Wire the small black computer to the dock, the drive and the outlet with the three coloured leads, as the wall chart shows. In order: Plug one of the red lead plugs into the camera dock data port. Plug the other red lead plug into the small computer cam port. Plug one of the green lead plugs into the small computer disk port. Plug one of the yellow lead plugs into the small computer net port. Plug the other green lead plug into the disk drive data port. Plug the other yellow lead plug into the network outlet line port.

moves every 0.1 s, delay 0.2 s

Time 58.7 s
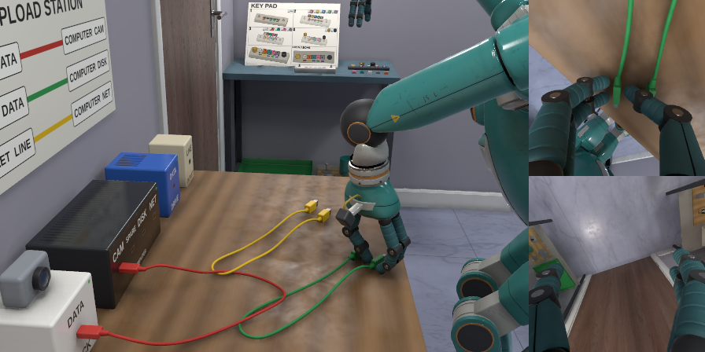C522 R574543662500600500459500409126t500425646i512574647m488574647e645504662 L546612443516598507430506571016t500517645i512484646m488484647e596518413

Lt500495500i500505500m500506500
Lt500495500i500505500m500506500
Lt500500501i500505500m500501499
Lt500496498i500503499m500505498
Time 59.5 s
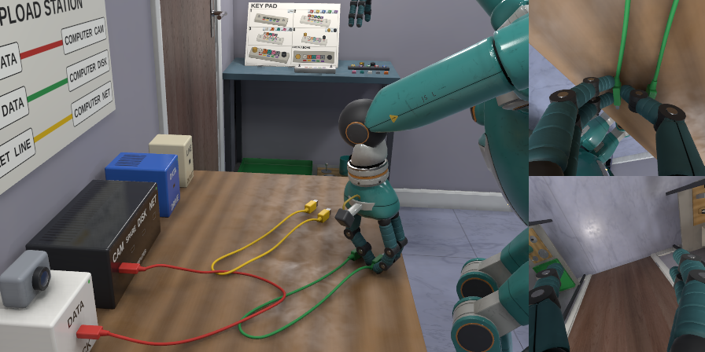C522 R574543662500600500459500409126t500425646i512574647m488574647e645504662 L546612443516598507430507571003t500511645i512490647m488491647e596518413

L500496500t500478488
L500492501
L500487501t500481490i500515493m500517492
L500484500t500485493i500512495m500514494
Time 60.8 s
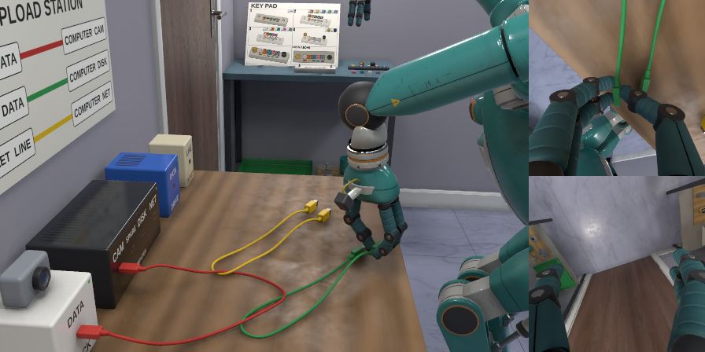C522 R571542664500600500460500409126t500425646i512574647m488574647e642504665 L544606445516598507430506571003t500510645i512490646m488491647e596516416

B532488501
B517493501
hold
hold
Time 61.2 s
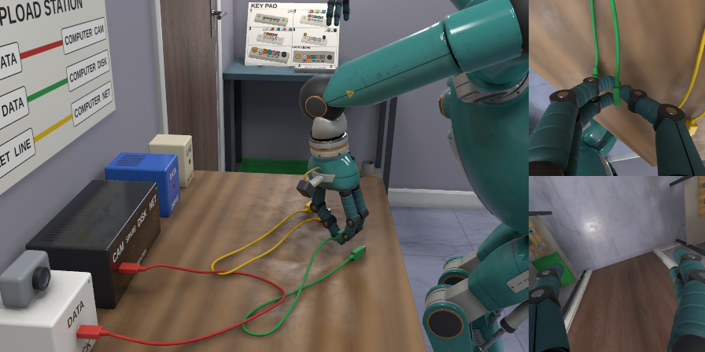C522 R558544676501600499460500408126t500425646i512574647m488574647e631504675 L532606457517598507430507571003t500511645i512490646m488491647e586516426

hold
hold
hold
L500500500
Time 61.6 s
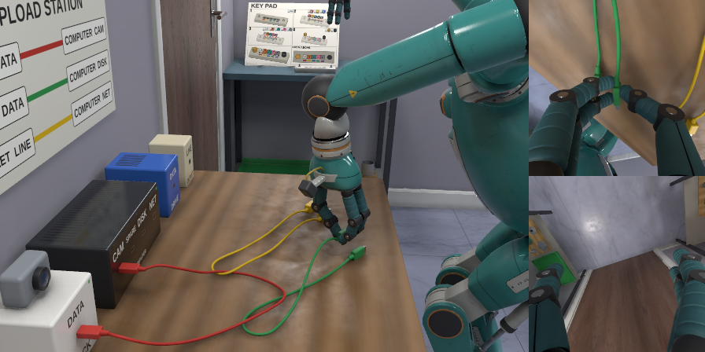C522 R560543675500600500460500408126t500425646i512574647m488574647e632504675 L533606455517598507429507571003t500511645i512490646m488491647e586516425

hold
hold
L494493500500506500500
L488486499500514500500
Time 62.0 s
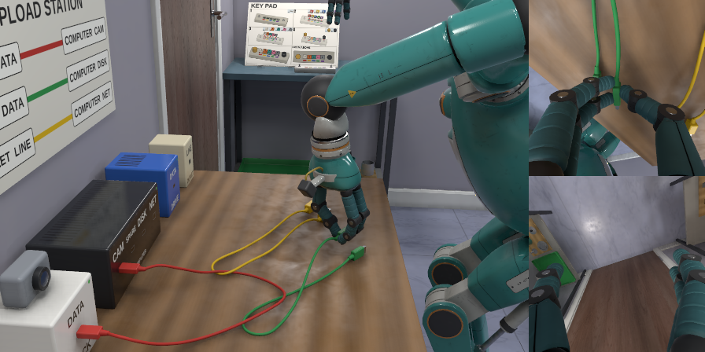C522 R560543675500600500460500408126t500425646i512574647m488574647e631504675 L533606455517598507430507571003t500510645i512490646m488491647e586516426

L486486499500524500500
L486488499500533500500
L486490500502538500500
L487491499504539501500e492506500
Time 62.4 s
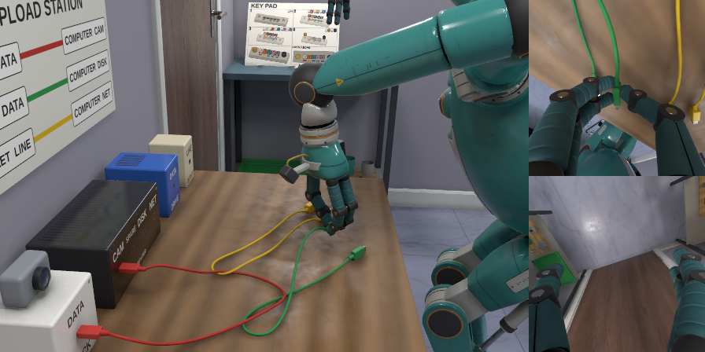C522 R560543675500600500460500408126t500425646i512574647m488574647e631504675 L528601455518598501458506590003t500510645i512490646m488491647e582517426

L487493499506539501500t500483491i500513494m500515493e495506499
L488494499508539500500t500481490i500515493m500517492e494505500
L487494498509539498500t500479488i500516492m500518491e491505501
L487495498509539497500t500478488i500517492m500519491
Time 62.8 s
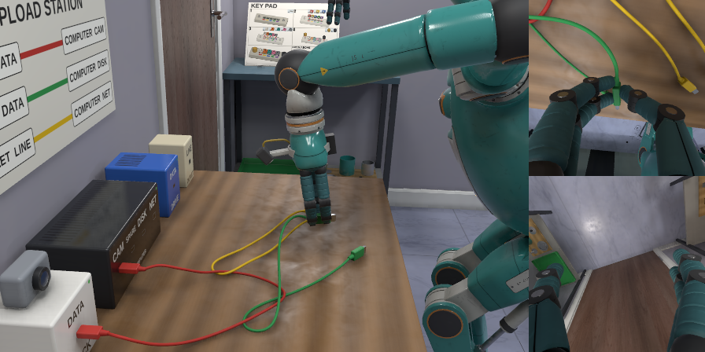C522 R560543675500600500460500408126t500425646i512574647m488574647e631504675 L522597455516599500516498599003t500510645i512490646m488491647e579520426

L487496499509539496500
L486496499508539495500
L486496499508539493500
L486497499507539492500
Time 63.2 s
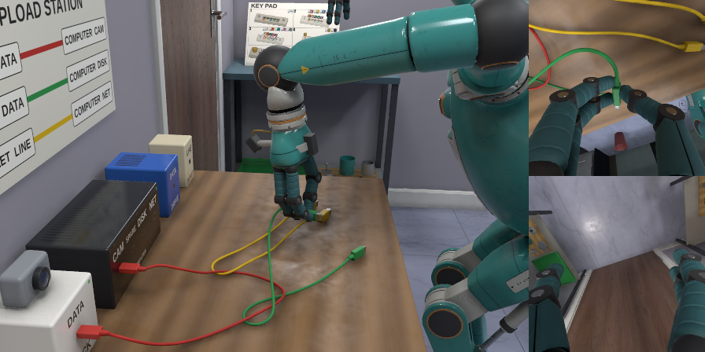C522 R560543675500600500460500408126t500425646i512574647m488574647e631504675 L516595454522598501568484572002t500510645i512490646m488491647e572522428

L485497499506539491500
L485497499505538490500
L485498500503538489500
L485499500501538488500
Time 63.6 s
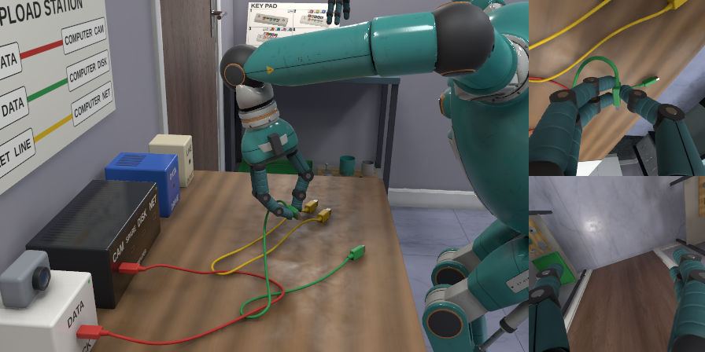C522 R560543675500600500460500408126t500425646i512574647m488574647e631504675 L510593453534594494592468521002t500510645i512490646m488491647e560525433

L484498500499538487500
L484498500498538487500e474507520
L483499501497537488500
L483498501495537488500
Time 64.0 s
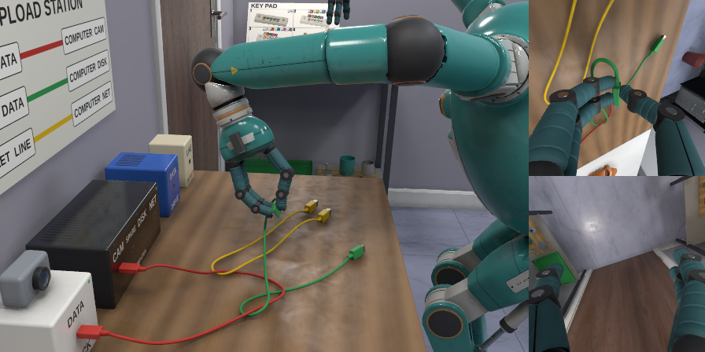C522 R559543675500600500460500408126t500425646i512574647m488574647e631504675 L503593453541586471581451469002t500510645i512490646m488491647e547530441

L483500501492537488500
L482500501491537489500
L483500500489536490500t500481490i500515493m500517492
L483500500488536492500t500485493i500512495m500514494
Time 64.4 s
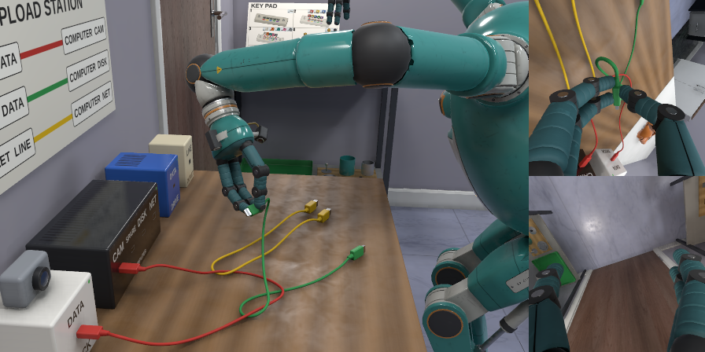C522 R559543675500600500460500408126t500425646i512574647m488574647e631504675 L495592453531575442543434438002t500510645i512490646m488491647e540533448

L483502500486536493500
L482503500484534494500e498500503
L480504500481532496500
L478505500479529498500t500483491i500513494m500515493
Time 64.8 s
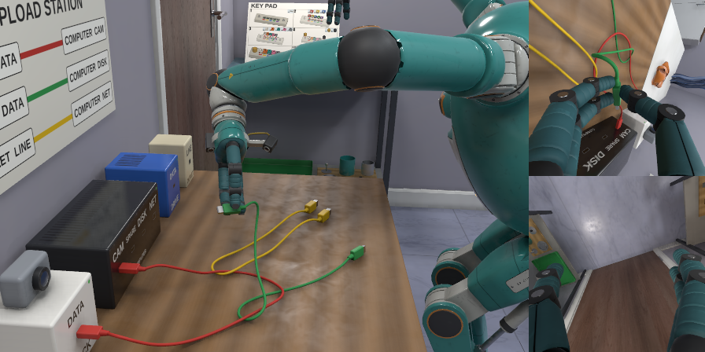C522 R560543675500600500460500408126t500425646i512574647m488574647e631504675 L487592452500558418502418442003t500510645i512490646m488491647e538534450

L474510499476519499500t500481490i500515493m500517492
L470514499474507500500t500479488i500516492m500518491
L470517500478502501500t500481490i500515493m500517492
L475518500485501501500t500479489i500516492m500518491
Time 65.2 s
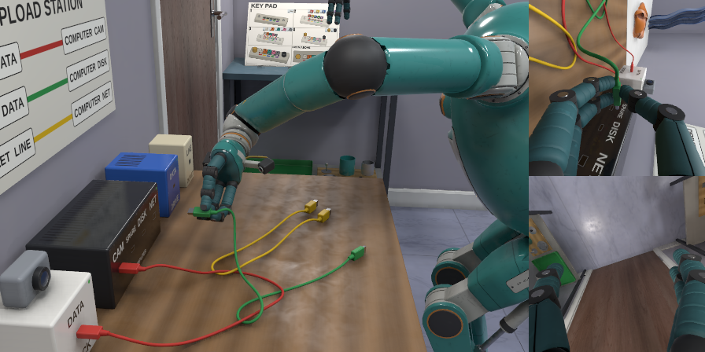C522 R560543675500600500460500408126t500425646i512574647m488574647e631504675 L475596451476526407487404476003t500510645i512490646m488491647e532541458

L482517500492500501500t500478488i500517492m500519491
L487515500
L493509500t500481490i500515493m500517492
L498503500t500485493i500512495m500514494
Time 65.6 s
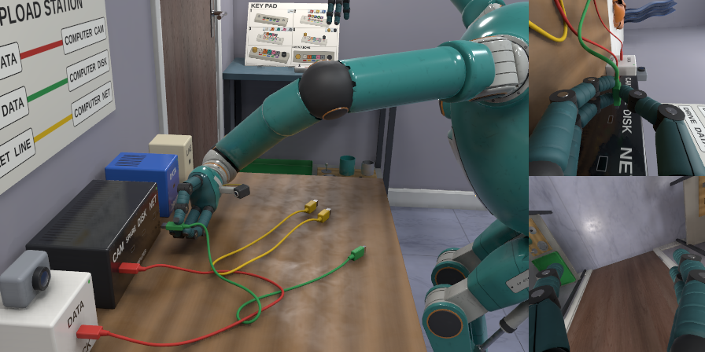C522 R560543675500600500460500408126t500425646i512574647m488574647e631504675 L466603451475512404488401491002t500510645i512490646m488491647e526551469

hold
hold
hold
hold
hold
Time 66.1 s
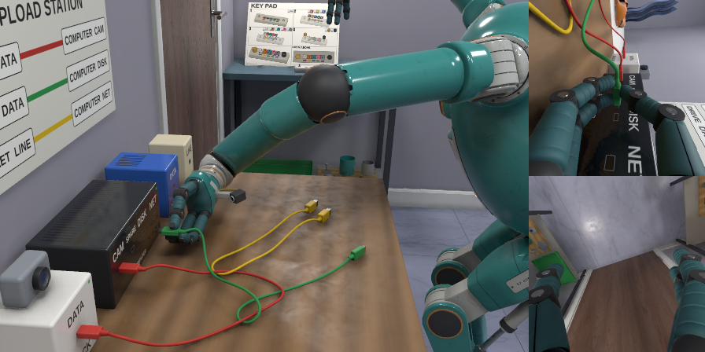C522 R560543675500600500460500408126t500425646i512574647m488574647e631504675 L465603451475512404488401491003t500510645i512490646m488491647e526551469

L499500500
L496501501
L495501502
L495501502
L495501502500501501500
L495501502
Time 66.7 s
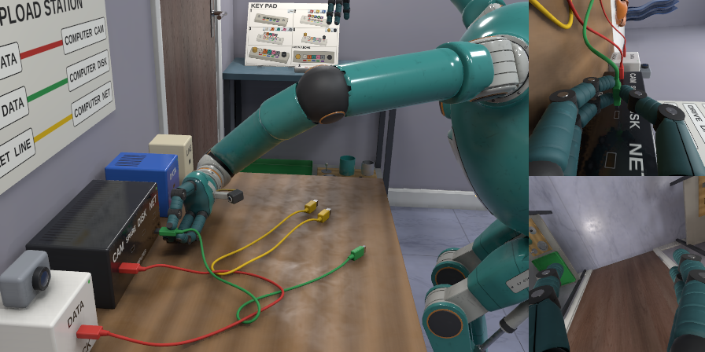C522 R560543675500600500460500408126t500425646i512574647m488574647e631504675 L464604452475512404488401491003t500510645i512490646m488491647e526552471

L495501501
L495501502
L495501501
L496500499
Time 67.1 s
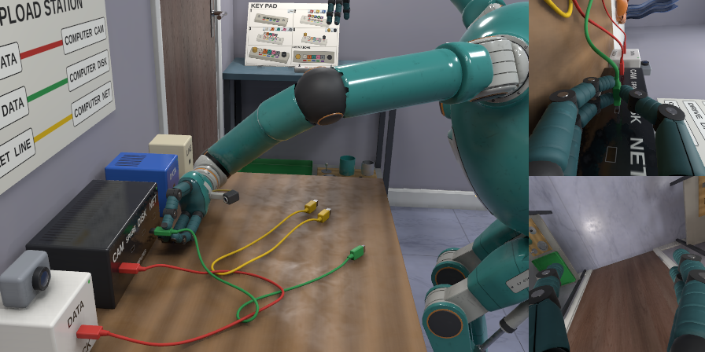C522 R560543675500600500460500408126t500425646i512574647m488574647e631504675 L462604453474512404489401491003t500510645i512490646m488491647e525553472

L497500498
L497500498
L497501498
L497501498
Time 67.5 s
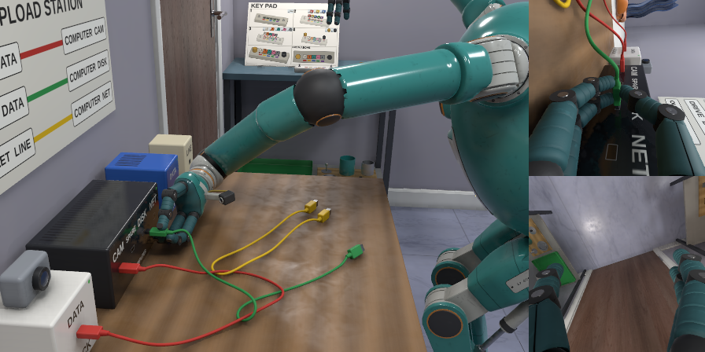C522 R560543675500600500460500408126t500425646i512574647m488574647e631504675 L460604452474512404489401491003t500510645i512490646m488491647e525554473

L497500498
L496500498t500483491i500514494m500515493
L500500500t500480490i500516493m500517492
L501500501
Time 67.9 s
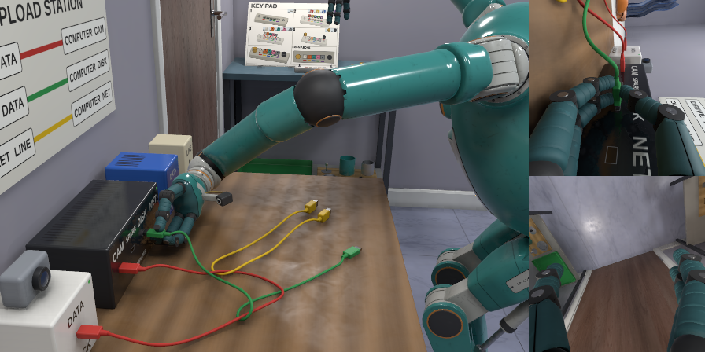C522 R560543675500600500460500408126t500425646i512574647m488574647e631504675 L459605451474512404489401491003t500510645i512490647m488491647e525554474

hold
hold
hold
hold
L499500500t500485493i500512495m500514494
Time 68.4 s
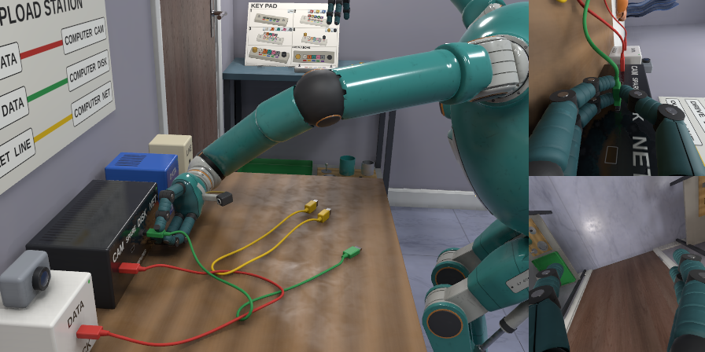C522 R560543675500600500460500408126t500425646i512574647m488574647e631504675 L459605452474512404489401491003t500510645i512490647m488491647e525554473

L498500500
L496500500t500483492i500513494m500515494
L495500501t500481490i500515493m500517492
L494500501t500479489i500517492m500518491
L493501500t500478488m500519491
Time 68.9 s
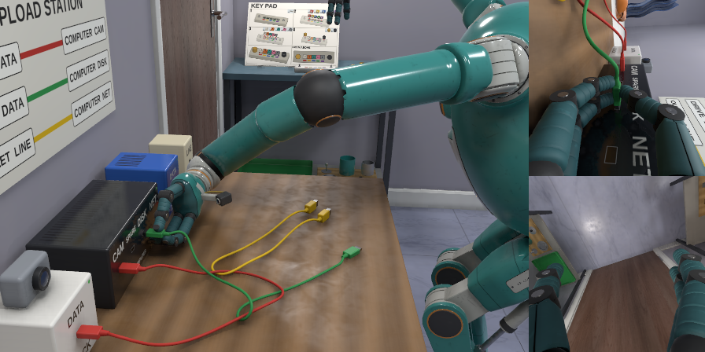C522 R560543675500600500460500408126t500425646i512574647m488574647e631504675 L459604452475512404489401491003t500510645i512490647m488491647e525555474

L493501500
L492500501
L491500501
L491500501
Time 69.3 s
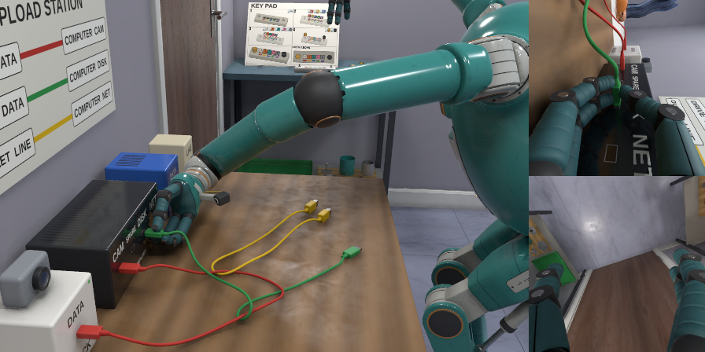C522 R560543675500600500460500408126t500425646i512574647m488574647e631504675 L458605452475512404489401491002t500510645i512490647m488491647e524555475

L493500500
L493501500501501500500
L494501500
L496501500
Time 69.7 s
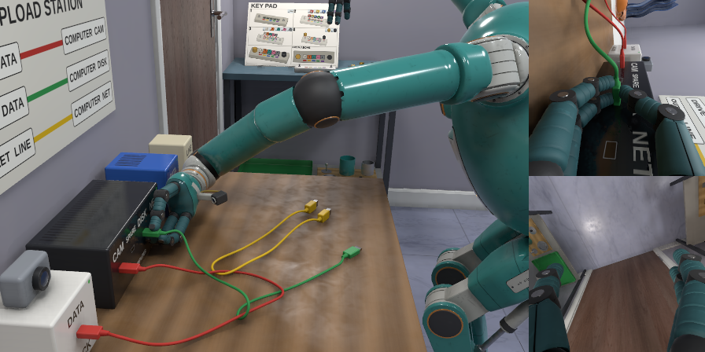C522 R560543675500600500460500408126t500425646i512574647m488574647e631504675 L457605452475512404488401490002t500510645i512490647m488491647e524556476

L499500499
L501500499
L502500499
Lt500479489
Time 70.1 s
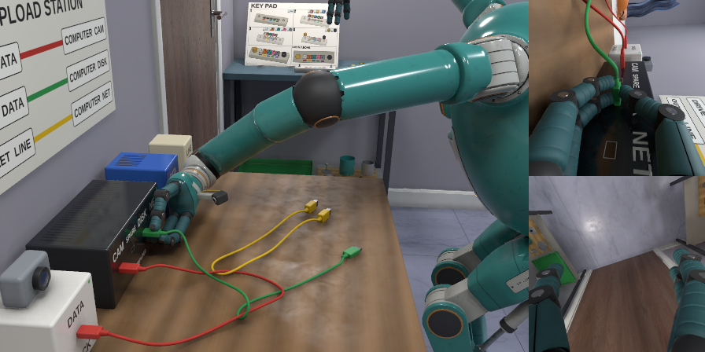C522 R560543675500600500460500408126t500425646i512574647m488574647e631504675 L457605452474513404488401490002t500510645i512490646m488491647e524555475

Lt500484492i500513494m500515493
Lt500482491i500514494m500516493
Lt500480489i500516492m500518491
Lt500478488i500517492m500519491
hold
L500501499t500479489m500518491
Lt500488493i500509495m500511494
Lt500501499i500499499m500499499
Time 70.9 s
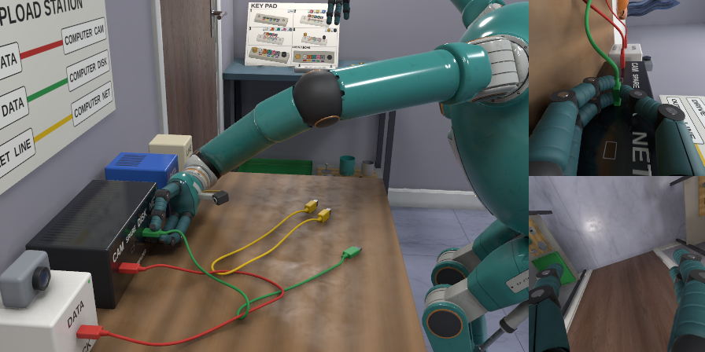C522 R560543675500600500460500408126t500425646i512574647m488574647e631504675 L457605452474513404489401490002t500510645i512490646m488491647e525555475

Lt500508501i500493500m500492500
Lt500509501i500492501m500491500
Lt500508501i500492501m500492500
Lt500504500i500496500m500496500
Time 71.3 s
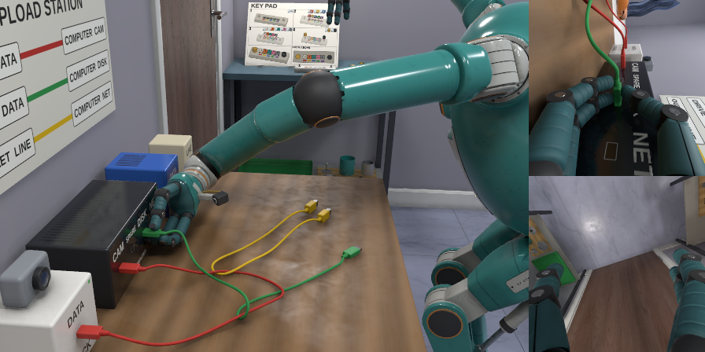C522 R560543675500600500460500408126t500425646i512574647m488574647e631504675 L457605452474513404488401490013t500516645i512485646m488486646e525555474

Lt500501500i500499500
L502499504t500499500
L506496512
L511489519502500500500
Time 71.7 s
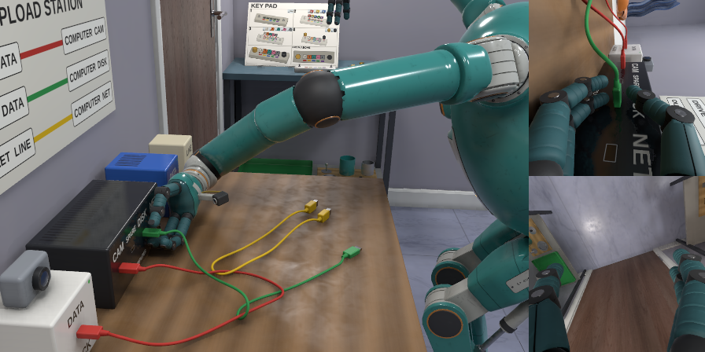C522 R560543675500600500460500408126t500425646i512574647m488574647e631504675 L458605452474513404488401490020t500520645i512482646m488483646e525555474

L517479519508499500500
L521471513516499499500t500501500i500499500m500499500
L521469506527499499500
L520472501535502498500t500502500i500498500m500498500
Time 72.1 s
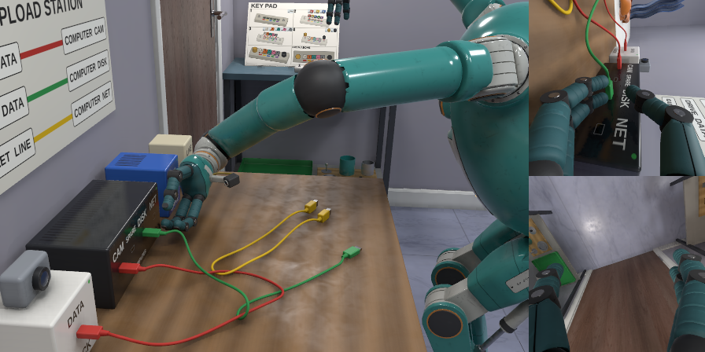C522 R559543675500600500460500408126t500425646i512574647m488574647e631504675 L465596460474525407488403477020t500519645i512482647m488482646e527546468

L522478500536509495500i500499500m500499500
L525484502535516494500i500499500m500499500
L526489505533520492500m500499500
L528491507531523490500
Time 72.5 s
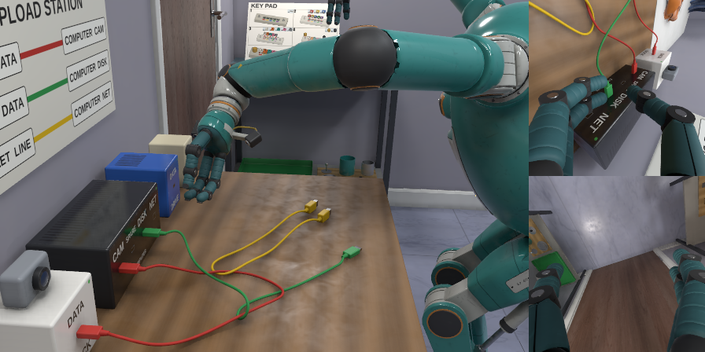C522 R560543675500600500460500408126t500425646i512574647m488574647e631504675 L474588461467569435476428435023t500521646i512480647m488480646e543531445

L529494508528525488500
L529497509525526486500
L530499511521527485500e535497483
L531500513518528485500
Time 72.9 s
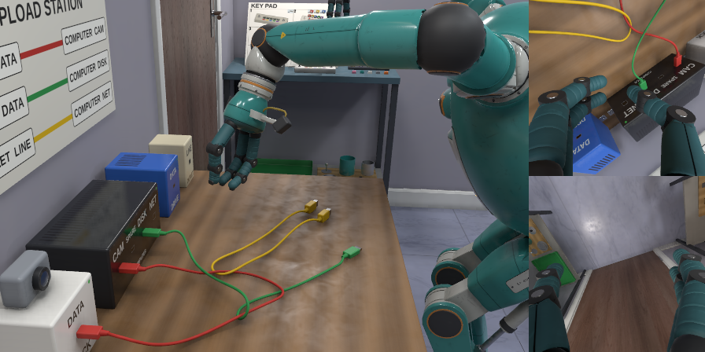C522 R560543675500600500460500408126t500425646i512574647m488574647e631504675 L487585466467593482440465428024t500521646i512480647m488480646e565523431

L533502515515528484500
L534504515512529485500
L533505516508531486500
L533506516505532488500
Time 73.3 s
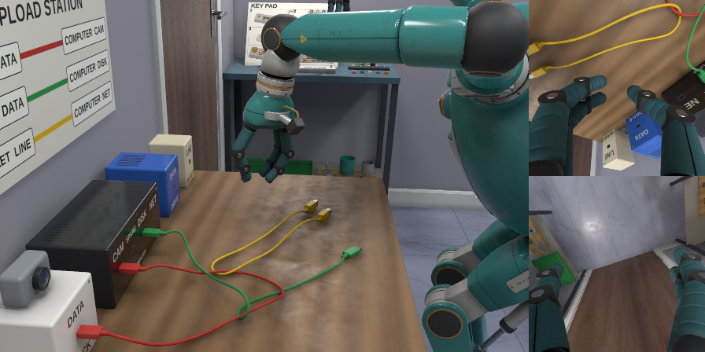C522 R560543675500600500460500408126t500425646i512574647m488574647e631505675 L502586473488598513410495457024t500521646i512480647m488480646e573524427

L532507517503533493500
L532508516501535498500
L530510514500536500500
L526512514500534500500e498504499
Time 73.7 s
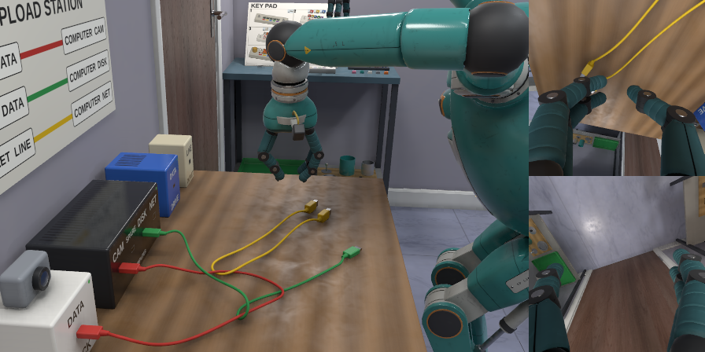C522 R559543675500600500460500408126t500425646i512574647m488574647e631505675 L517589480507598518400506506024t500521646i512480647m488480646e574524427

L521514512500530499500
L516515509501525499500
L512518505500516500500
L507516503500508500500
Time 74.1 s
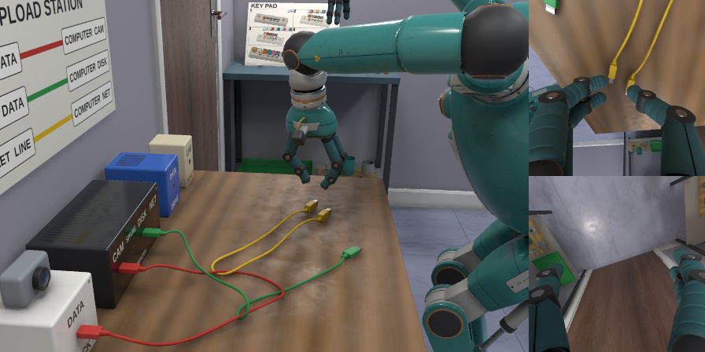C522 R559543675500600500460500408126t500425646i512574647m488574647e631504675 L527595485515598513414506550024t500521646i512480647m488480646e572524427

L503509502
hold
hold
L500509499500499500500t500499500i500501500m500501500
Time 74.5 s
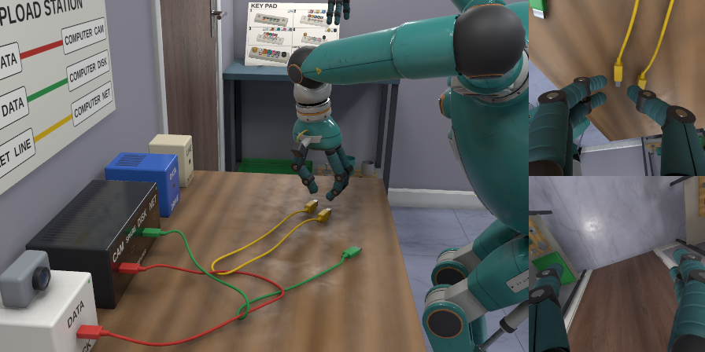C522 R560543675500600500460500408126t500425646i512574647m488574647e631504675 L529600486516598512418506556024t500521646i512480647m488480646e571524427

L500519498500498500500
L501522498500498500500
L500521499m500501500
L500518500
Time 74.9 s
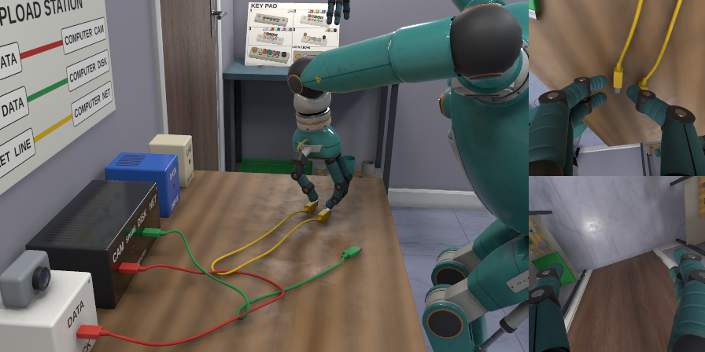C522 R560543675500600500460500408126t500425646i512574647m488574647e631504675 L529606485515598512416506555022t500520645i512481647m488480646e570525428

L500514500
L500508500
hold
hold
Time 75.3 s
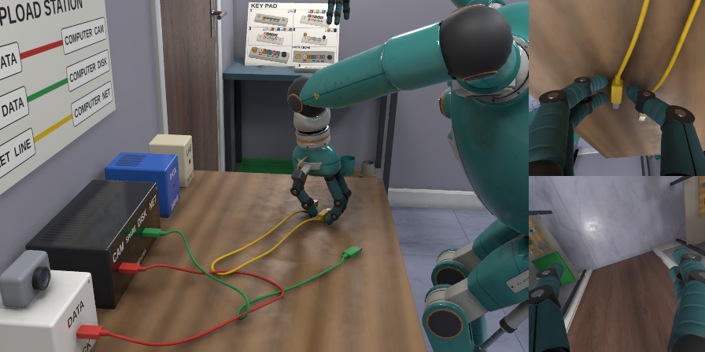C522 R560543675500600500460500408126t500425646i512574647m488574647e631504675 L529612485515598512416506555021t500519645i512481647m488481646e568525429

Lt500497500i500504500m500504500
Lt500496500i500505500
Lt500496500i500505500m500505500
Lt500496500i500505500m500505500
Lt500496500i500505500m500505500
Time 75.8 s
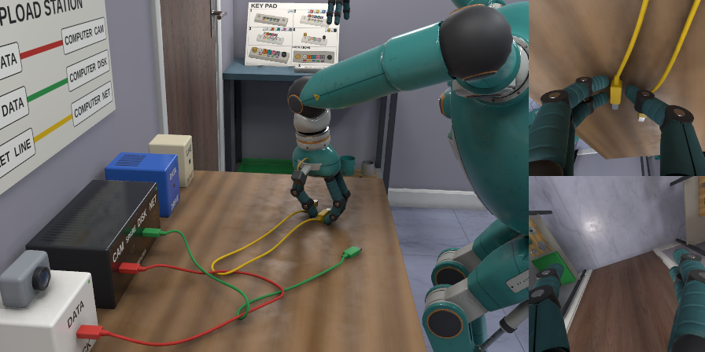C522 R560543675500600500460500408126t500425646i512574647m488574647e631504675 L529612485515598512416506554016t500517645i512484647m488484646e568525429

Lt500496500i500505500m500505500
Lt500501500i500506500m500501500
L500501500t500496498i500504498m500504498
Lt500487494i500510495m500510495
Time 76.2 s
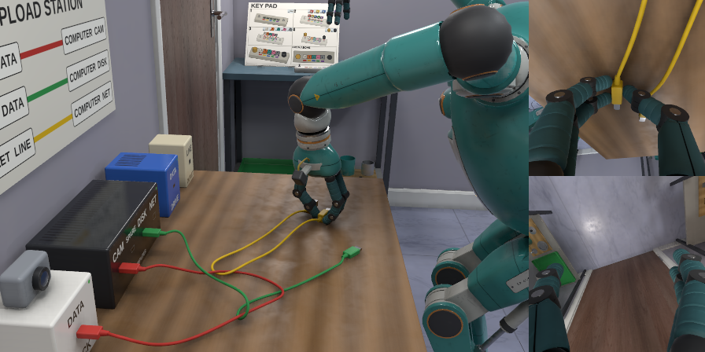C522 R560543675500600500460500408126t500425646i512574647m488574647e631504675 L529612485515598512416506554010t500514646i512487647m488488647e568525429

Lt500478489i500515492m500516493
L500500500t500477488i500516492m500516492
L500496500t500483492i500512495m500512495
L500492500t500485494i500511496m500511496
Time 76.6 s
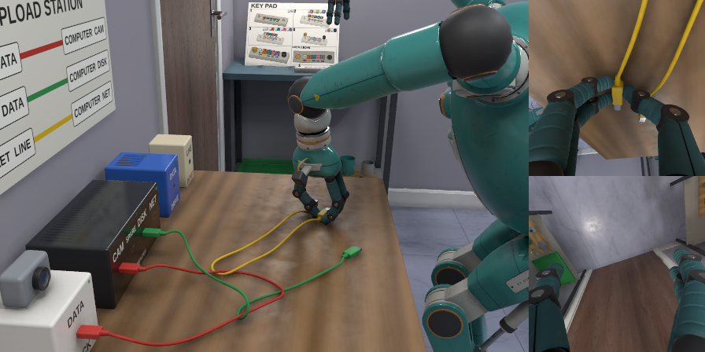C522 R560543675500600500460500408126t500425646i512574647m488574647e631504675 L529612485515598512416506554007t500513645i512489646m488489646e568525429

L500486500
L500483500
L499489500
hold
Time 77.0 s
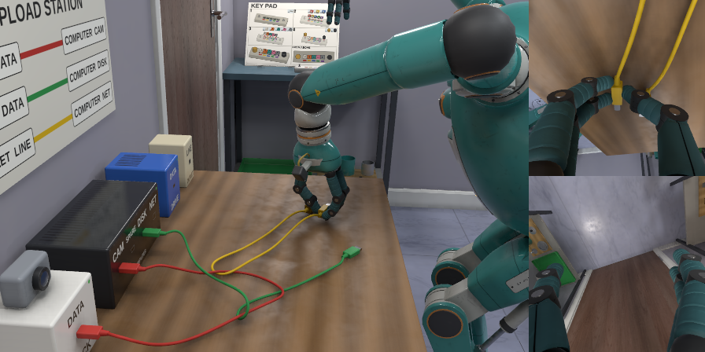C522 R560543675500600500460500408126t500425646i512574647m488574647e631504675 L529608485515598512416506554007t500513645i512488646m488489646e570524428

hold
hold
L494491498500494500500
L486483495500487500500
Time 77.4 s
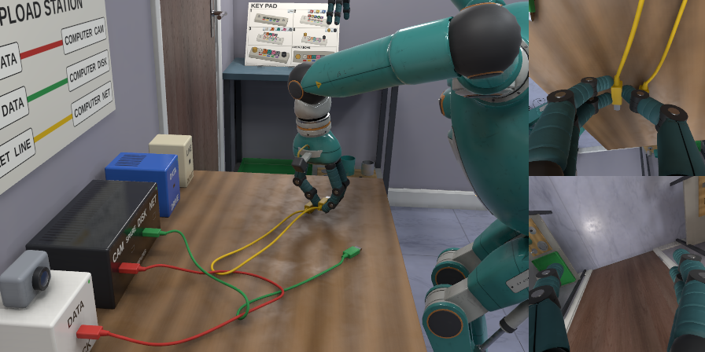C522 R559543675500600500460500408126t500425646i512574647m488574647e631504675 L529606485515598512416506555007t500513645i512488646m488489646e570524428

L482481492501478503500
L481484492501470506500e515502494
L481486492501466510500
L481489492500465514500t500484492i500513494m500513494
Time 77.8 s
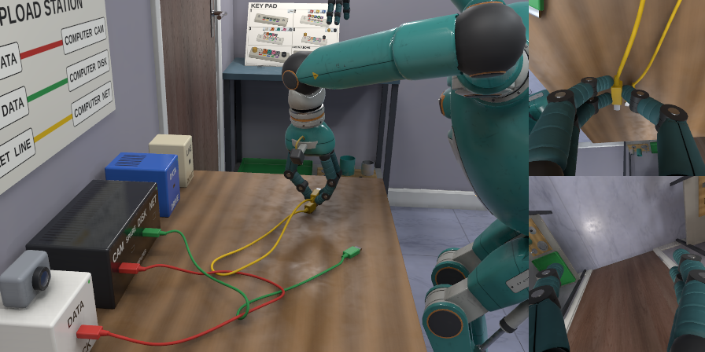C522 R559543675500600500460500408126t500425646i512574647m488574647e631504675 L523599483509598516405503532007t500513645i512488646m488489646e574524426

L482491492498466517500t500485493i500512495m500512495
L481493493496466518500
L480494494494467518500
L479495494491467517500e484500504
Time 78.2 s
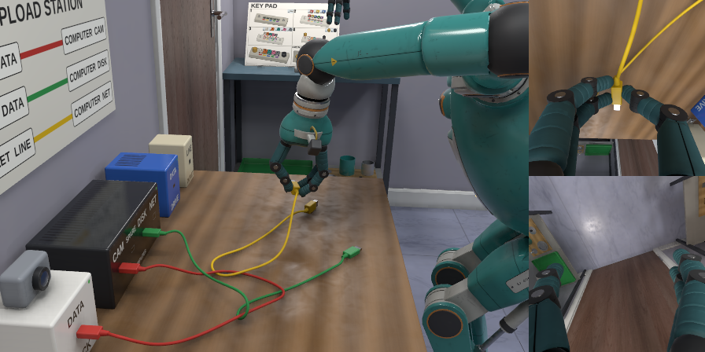C522 R560543675500600500460500408126t500425646i512574647m488574647e631504675 L514595479479597512404482480007t500513645i512488646m488489646e582523424

L478496494488468517500e468504509
L476496493486468516500i500513495m500513495
L475497493484469515500t500482491i500515494m500514494
L473499493481470513500t500480490i500516493m500516493
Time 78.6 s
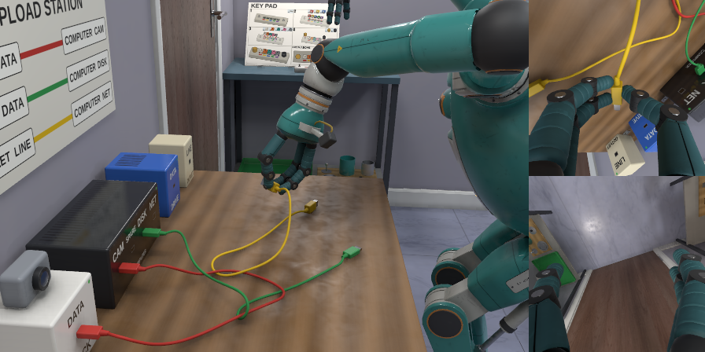C522 R560543675500600500460500408126t500425646i512574647m488574647e631504675 L504593476456588482431454444007t500513645i512488646m488489646e569523429

L472501493479471511500t500479489i500517492m500517492
L472502493477473509500
L476503493478479506500
L480504494481484504500e466516538
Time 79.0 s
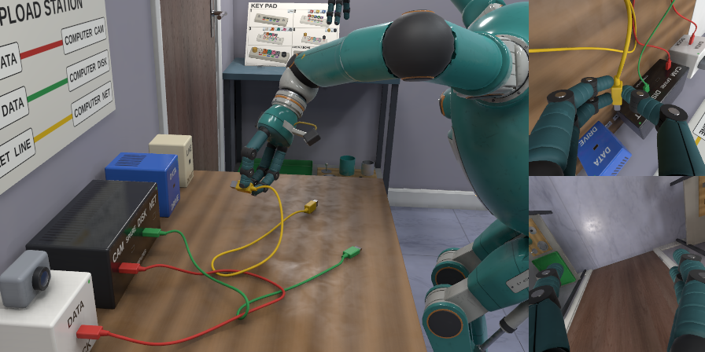C522 R559543675500600500460500408126t500425646i512574647m488574647e631504675 L492592472459568440469427439007t500512645i512488646m488489646e544531444

L482505495483486503500e472506539
Re499500500 L478508495479491503500t500480490m500516493e472503545
L472512494474497502500t500485493i500513495m500512495e474510548
L471514494475500502500t500483492i500514494m500514494e479518544
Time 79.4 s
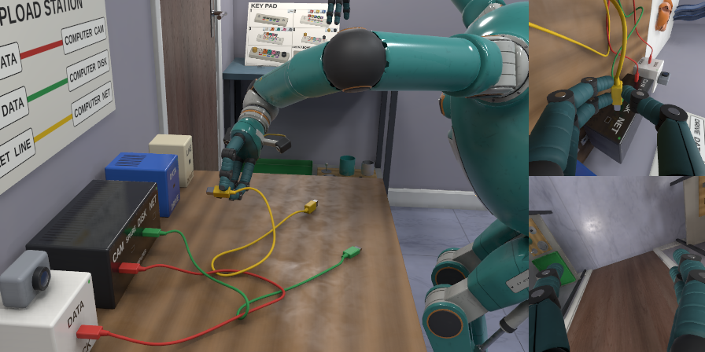C522 R560543675500600500460500408126t500425646i512574647m488574647e631504675 L483593469474545415487411457007t500512645i512488646m488489646e530536462

L474517495481501501500t500481490i500516493m500515493e485524536
L480519497489501500500t500479489i500517492m500517492
L486518498
L492513499t500480490m500516493
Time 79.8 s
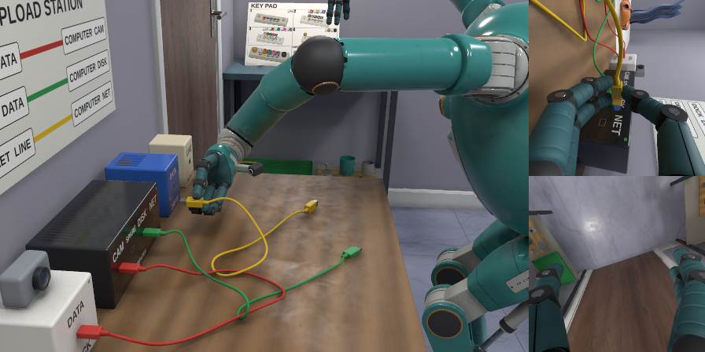C522 R559543675500600500460500408126t500425646i512574647m488574647e631504675 L471599466474514404490401488007t500512645i512488646m488489646e523545479

L497505500t500486493i500512495m500511495
hold
hold
L499501500
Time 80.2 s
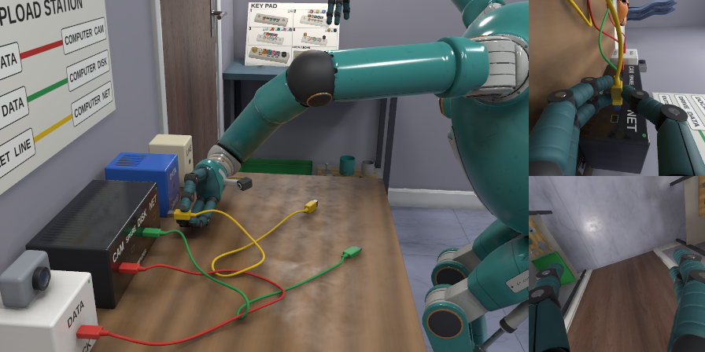C522 R560543675500600500460500408126t500425646i512574647m488574647e631504675 L468603466474512404490401490007t500513645i512488646m488489646e523548480

L497501501
L496501501
L496501501
L496501502
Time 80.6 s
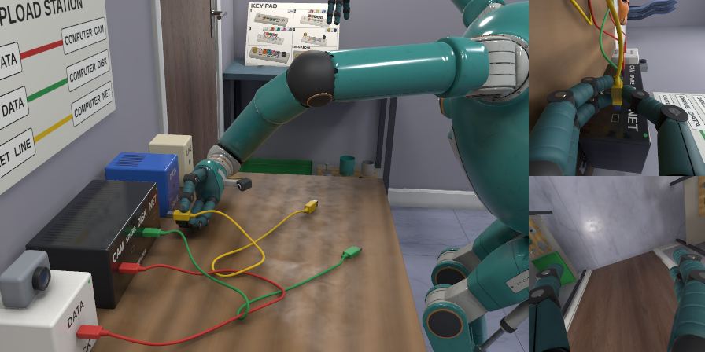C522 R560543675500600500460500408126t500425646i512574647m488574647e631504675 L467603466474513404490401490007t500513645i512488646m488489646e522548481

L496501502
L496501501
L496501501
L495501502
